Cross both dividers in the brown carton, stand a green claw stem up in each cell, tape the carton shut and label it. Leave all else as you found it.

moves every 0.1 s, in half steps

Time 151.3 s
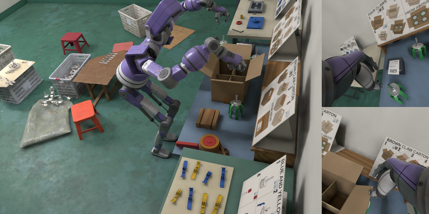C542 R576750578517597519592491462040t515519624i523574625m506574625r490540566e481740563 L585764750510599501402510486040t515481624i524426625m506426625r490460567e503748793

R499572428508504492500
R498592456
R500598482502502498500e468540484
R500606496
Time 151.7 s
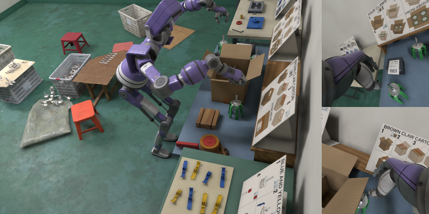C542 R576767570519596522591490461040t515519624i523574625m506574625r490540566e474749558 L585764750510599501402510486040t515481624i524426625m506426625r490460567e503748793

R500600498
R500584500
R500556500
R500530502
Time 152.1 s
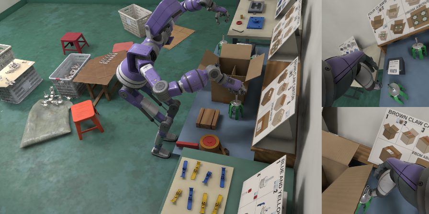C542 R576785570519596522591491460040t515519624i523574625m506574625r490540566e471756557 L585764751510599501402510486040t515481624i524426625m506426625r490460567e503748793

hold
hold
R498516504t500504500i500498500m500498500
R498532508t500506500i500496500m500495500
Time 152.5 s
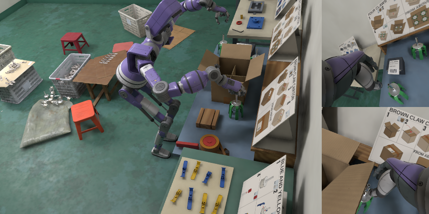C542 R576787570519596522591491460037t515521625i523573625m506573625r490540566e471757557 L585764751510599501402510486040t515481624i524426625m506426625r490460567e503748793

R498540512i500496500
R500542512t500505500i500496500m500495500
R504540510t500504500i500496500m500495500
R504534508t500504500i500496500
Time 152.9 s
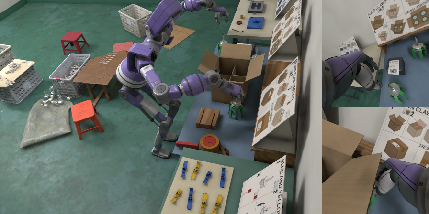C542 R576795573519596522591491460025t515527625i523568625m506567625r490540566e470761558 L585764751510599501402510486040t515481624i524426625m506426625r490460567e503748793

R502518506t500504500i500496500m500495500
Rt500505500i500496500m500495500
Ri500496500
R500500500t500505500i500496500m500495500
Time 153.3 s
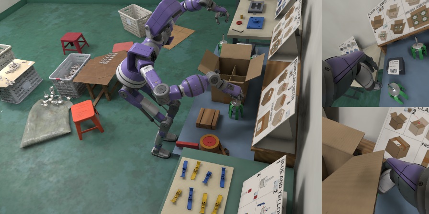C542 R576797573520596522591490460015t515532625i523563625m506561625r490540566e471762558 L585764751510599501402510486040t515481624i524426625m506426625r490460567e503748793

Rt500505500i500496500m500495500
Rt500505500i500496500m500495500
Rt500505500i500495500m500495500
Rt500505500i500495500m500495500
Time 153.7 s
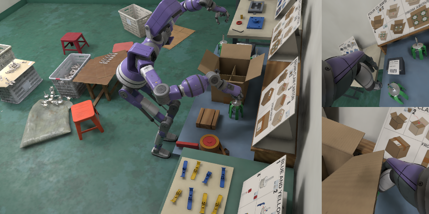C542 R576797573520596522591490460005t515537625i524558625m506555625r490540566e471762558 L585764751510599501402510486040t515481624i524426625m506426625r490460567e503748793

Rt500500499i500495500m500495500
Rt500503499i500499500m500500499
Rt501508497i499497498m500499498r500500499
Rt501514496i499496498m500498498r500500497
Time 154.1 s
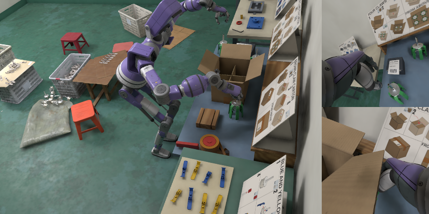C542 R576797573519596522591491460003t515538624i524558625m506554625r490540566e471762558 L585764751510599501402510486040t515481624i524426625m506426625r490460567e503748793

R500498498i499495498
R498482494i499494498m500496498r500500497
R494462486t501508497i499494498m500496498r500500497
R486448466t501507498i499495498e486472492
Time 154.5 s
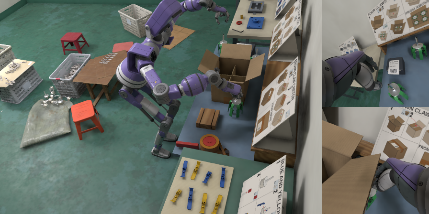C542 R576794572519596522591491460001t515540624i524558626m506554625r490540562e470761557 L585764751510599501402510486040t515481624i524426625m506426625r490460567e503748793

R481440448i498494498r500500497
R479432444t501509497r500501497
R482422454t502510497i498494498
R490404472t502511496r500501497
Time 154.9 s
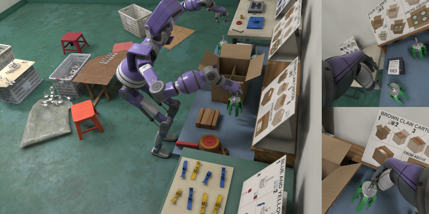C542 R572780561520596522591490460001t515539624i524558625m506554624r490541559e467755556 L585764750510599501402510486040t515481624i524426625m506426625r490460567e503748793

R496394490
R500390500r500501498e520450508
R500388500
R500390500
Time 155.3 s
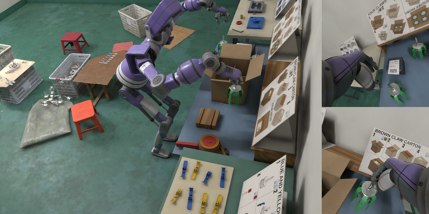C542 R571755560519596522591491460001t515540624i524558626m506554624r490542556e471745557 L585764751510599501402510486040t515481624i524426625m506426625r490460567e503748793

R500390500
R500388502
R502396510500498500500
R502406536500494500500
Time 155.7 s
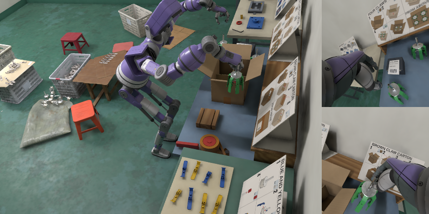C542 R571732561519596523592491461001t515540624i524558626m506554624r490542556e478734562 L585764750510599501402510486040t515481624i524426625m506426625r490460567e503748793

R501430566500488500500e518458524
R503460592500482500500
R503484602500480500500
R503500606500478500500
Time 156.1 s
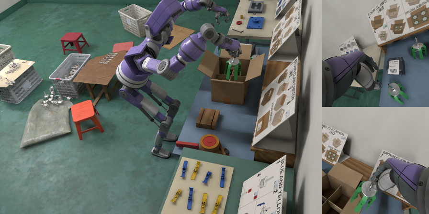C542 R572725581516596524596491473001t515540624i524558626m506554624r490542556e483728567 L585764751510599501402510486040t515481624i524426625m506426625r490460567e503748793

R503500608500478498500t501509497i499492497r500501500
R503500612500478500500e520496516
R503500610500478500500
R503502610500478500500
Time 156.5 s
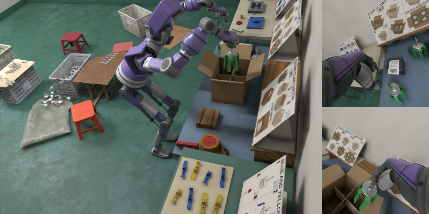C542 R572725601513596526599490487000t515540624i524557625m506552624r490543556e487728570 L585764751510599501402510486040t515481624i524426625m506426625r490460567e503748793

R503506608502478500500t502510497m500499501
R503516608502478500500
R501526606502480500500
R501538602500480500500e528512522
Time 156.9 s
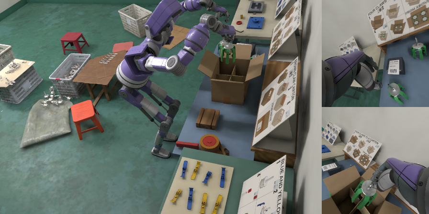C542 R572729626508596528599490504000t514540624i524557625m506552625r490543556e494729575 L585764751510599501402510486040t515481624i524426625m506426625r490460567e503748793

R503546596500480500500e526518520
R503554592500482500500e526520520
R501554586502484500500
R501546566502486500500t503509497m500499499
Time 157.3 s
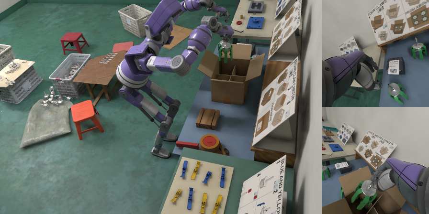C542 R573740645505596529598490517000t514540624i524557625m506552625r490543556e500733580 L585764751510599501402510486040t515481624i524426625m506426625r490460567e503748793

R500532546502490500500
R500516522
hold
hold
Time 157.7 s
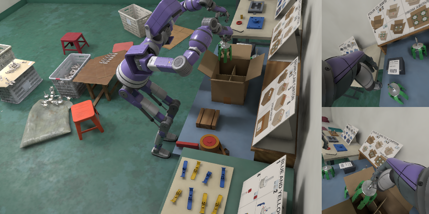C542 R573743650504595530598490519000t515540624i524557625m506552624r490543556e502736582 L585764751510599501402510486040t515481624i524426625m506426625r490460567e503748793

hold
hold
R500510496490500500500
R500524494482500502500
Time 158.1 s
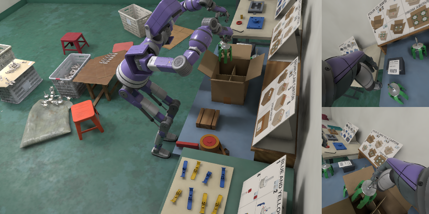C542 R573745649504597525598491520000t515540624i524557625m506552624r490543556e502736582 L585764750510599501402510486040t515481624i524426625m506426625r490460567e503748793

R498538498486500502500
R496544500494500500500t504509497i498492497
R492548502
R488546502
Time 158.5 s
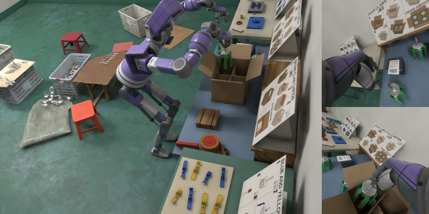C542 R572753649503598521598492520000t515540624i524557625m506552624r490543556e502739581 L585764751510599501402510486040t515481624i524426625m506426625r490460567e503748793

R490548504
R496552502
R500564500e496530492
R504572498e494534490
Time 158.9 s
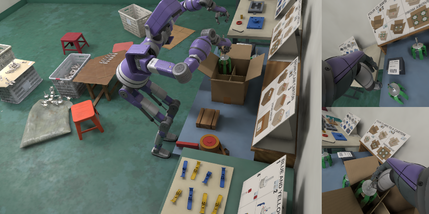C542 R571766649503598521598492520000t516540624i524557625m506552624r490543556e501745578 L585764751510599501402510486040t515481624i524426625m506426625r490460567e503748793

R504584498e492542488
R504590498e492548490
R504586498
R504578500i498491497m500501500
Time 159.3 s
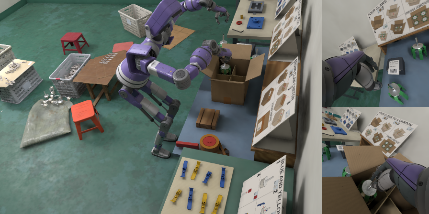C542 R572785649503598521598492520000t516540624i524557625m506552624r490543556e499754577 L585764750510599501402510486040t515481624i524426625m506426625r490460567e503748793

R502560500
R500544500
R500534500
R500528500
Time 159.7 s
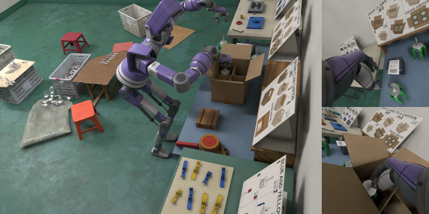C542 R572794649503598521598492520000t516541624i525557625m506553624r490543556e498761577 L585764751510599501402510486040t515481624i524426625m506426625r490460567e503748793

R500518500
hold
hold
hold
Rt501504498i498496498 L500520500
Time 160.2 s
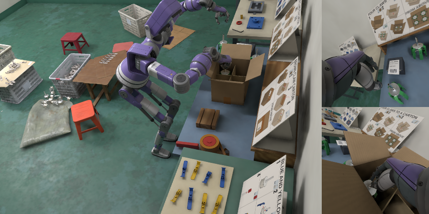C542 R572795649504598521598492520000t516541624i525557625m506552624r490543556e498762577 L585764751510599501402510486040t515481624i524426625m506426625r490460567e503748793

Rt500499500i500499500 L500544500
Ri500501500m500501500 L500570500
R500500498t500498500i500501500m500502500 L502582498
R500480498t500498500i500502500m500503500 L500576500
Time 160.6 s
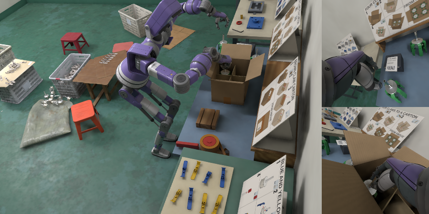C542 R572795649503598521598492520002t516539624i525560626m506553624r490543556e498762577 L585777751510599501402510486040t515481624i524426625m506426625r490460567e499749795

R498454496500498500500t500497500i500502499m500504500e502472498 L500554500
R492432482502492496500t500491501i500508500m500510501r500498504e488462482 L500526500
R484424460502486492500t500486500i499514499m500515501r500499505
R473428436504478486500t500482500i499517500m500519501r500499505
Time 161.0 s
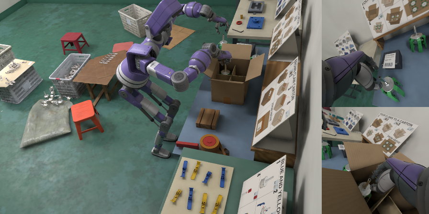C542 R571783645505597522596489525019t515531624i525567625m506563625r490542559e495756573 L585785751510599501402510486040t515481624i524426625m506426625r490460567e498749795

R467436424506470482500t500481500i499517500m500519501r500499505
R463442416506468480500t500483500i500513500m500516500r500499505
R463444416506468480500i500507500m500510500r500499504 L500500500
R465444414506468482500
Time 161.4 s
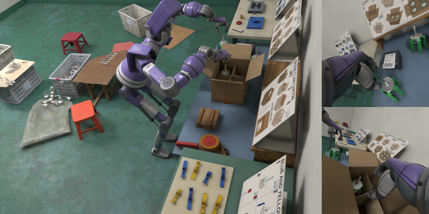C542 R564771630513595527588477542056t515512624i524584625m506582625r490541564e480756562 L585784750510599501402510486040t515481624i524426625m506426625r490460567e498749795

R465444412506466482500
R465448414506466480500e448504477
R463454412506466480500
R463470414506468480500
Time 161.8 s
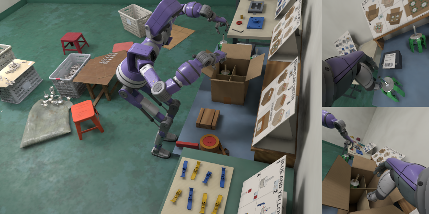C542 R556759610519591536568461562061t515509624i524585625m506585625r490541566e469757556 L585784750510599501402510486040t515481624i524426625m506426625r490460567e498749795

R465490416506468482500
R465512414506466482500
R467528416506468482500
R473534434504474486500e488518500
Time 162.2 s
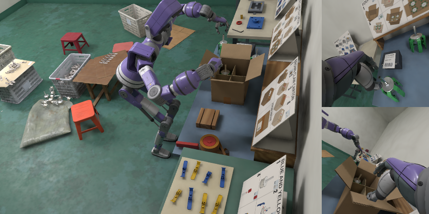C542 R549759593523586545546449573061t515509624i524585625m506585625r490541566e463762555 L585784750510599501402510486040t515481624i524426625m506426625r490460567e498749795

R480532454502482490500e494510500
R490520476500490496500
hold
hold
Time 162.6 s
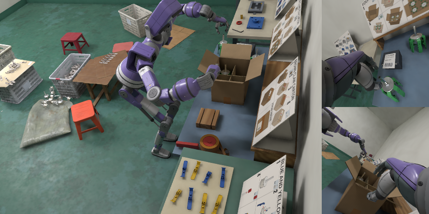C542 R546763586523584548537446576061t515509624i524585625m506585625r490541566e463763555 L585784750510599501402510486040t515481624i524426625m506426625r490460567e498749795

hold
R500502500500500500500 L508500504
L516500506
L514500504
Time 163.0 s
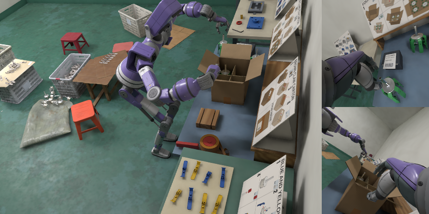C542 R546763586523585548537447576061t515509624i524585625m506585625r490541566e463763555 L586784751510599501402510486040t515481624i524426625m506426625r490460567e499749795

hold
hold
hold
L500516500t500495500i500505500m500505500
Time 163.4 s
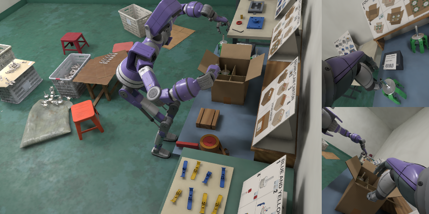C542 R546763586523585548537447576061t515509624i524585625m506585625r490541566e463763555 L587785751510599501402510486040t515480624i524426625m506426625r490460567e499749795

L500532500
L500542500t500495500i500505500m500505500
L500546500t500496500i500505500m500505500
L500542500t500496500i500505500m500505500
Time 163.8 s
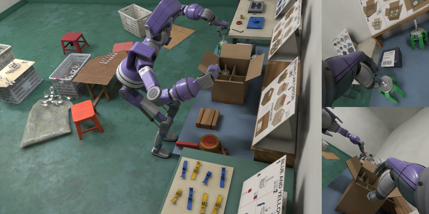C542 R546763586523585548537447576061t515509624i524585625m506585625r490541566e463763555 L587794751510599501402510486027t515475624i524433625m506432625r490460567e499749795

L500534500t500496500i500505500m500505500
L500520500t500496500i500505500m500505500
Lt500496500i500505500m500505500
Lt500496500i500505500m500505500
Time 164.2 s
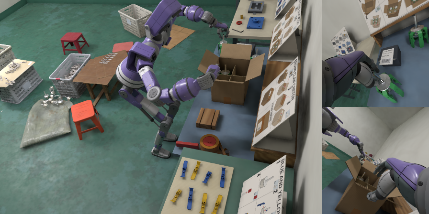C542 R546763586523585548537447576061t515509624i524585625m506585625r490541566e463763555 L587797751510599501402510486016t515470624i524439626m506439625r490460567e499749795

Lt500496500i500505500m500505500
Lt500496500i500505500m500505500
Lt500495500i500506500m500505500
Lt500495500i500506500m500505500
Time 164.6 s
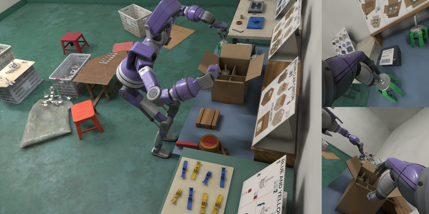C542 R546763586523585548537447576061t515509624i524585625m506585625r490541566e463763555 L587797751510599501402510486007t515466625i524444626m506444625r490460567e499749795

Lt499500500i500506500m500505500
Lt500497499i500502499m500501499r500500499
Lt500492497i499502498m499502498r500500498
Lt501488496i498503497m499503497r500500497
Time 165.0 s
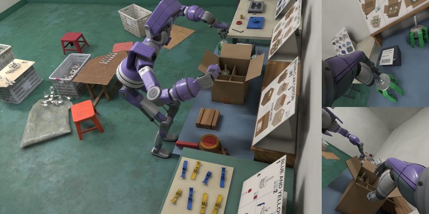C542 R546763586523585548537447576061t515509624i524585625m506585625r490541566e463763555 L587797751510599501402510486003t515464624i524448626m506446625r490460565e499749795

Lt501491497i499502498m500503498r500500497
L500496500t501492498i499504499m500505499r500500497
L500476498i499505499r500500497
L500454494r500500497
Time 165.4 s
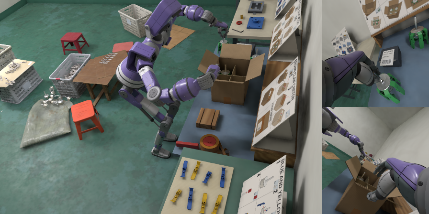C542 R546763586523585548537447576061t515509624i524585625m506585625r490541566e463763555 L587794751510599501402510486002t516463624i524447626m506446626r490460561e499749795

L500432482500504500500
L500418466502510500500t500491498i499505498m500504498r500500497
L498404454502514500500t500489497
R500500500 L499402448500514500500t500488496i499506497m500505497r500499497
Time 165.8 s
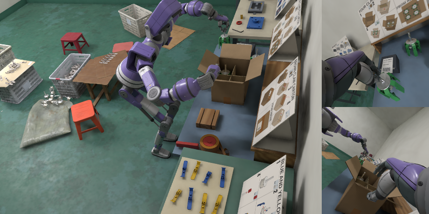C542 R546763586523585548537447576061t515509624i524585625m506585625r490541566e463763555 L587776744511599501401511493001t516463625i524447626m506446626r490460558e503748793

L501398446500514500500
L501400446500516500500
L501402448500516500500i498505498m499506497r500499499
L499398446500516500500e562476459
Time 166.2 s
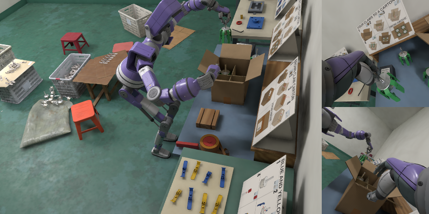C542 R546763587523585548537447576061t515509624i524585625m506585625r490541566e463763555 L587756732511599500401511504000t516462624i524448625m506446625r490458556e515746787

L499400446500514502500e564466453
R500500500 L499398444500514500500e561458449
L501404438500518500500e559460445
L501412432500520500500e555460441
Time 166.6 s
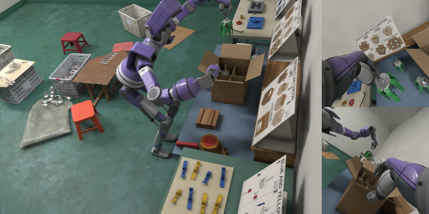C542 R546763587523585548537447576061t515509624i524585625m506585625r490541566e463763555 L587735720510599498402510515000t516462624i524448625m506446625r490458556e528739777

L499428416500524500500e551460437
L499446404500526500500t499490497r499499500e545462434
L499466394500528500500e541470434
L499484390500530500500e537478436
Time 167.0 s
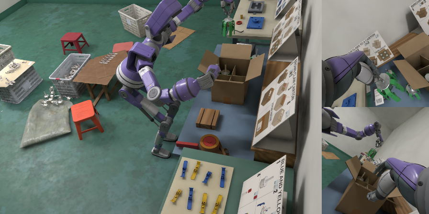C542 R546763587523585548537447576061t515509624i524585625m506585625r490541566e463763555 L587725700509600497407510534000t516462624i524448625m506446625r489457556e538730763

L499496388500532498500
L499500386498532498500
L499500388498530500500
L499498388498530500500
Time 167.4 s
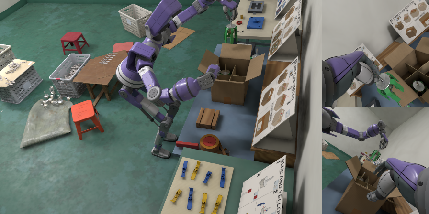C542 R546763587523585548537447576061t515509624i524585625m506585625r490541566e463763555 L586725679509599495415510552000t516462624i524448625m506446625r489457556e545728749

L499500388500532500500t498491497m500507497
L499502388500532500500e517488424
L499508386498532500500
L499512390498530498500
